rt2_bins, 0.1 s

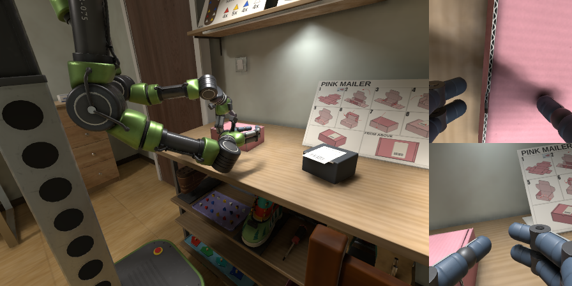R 494 -239 908, 100 2 2, 2 -100 -6, 17, tips 0 -17 146, 12 16 146, -12 16 146. L 537 -63 865, 18 2 -98, 98 11 18, 66, tips 0 43 145, 12 -40 147, -12 -40 147. Base. Camera -88 -705 1147, 60 72 -36, 74 -66 -9

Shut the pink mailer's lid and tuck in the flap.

0 127 121 127 111 130 128 218 128 128 128 128 128 128 128 128 128 129 125 137 123 128 132 128 128 128 129 128 128 128 128 128 128 128 128 128
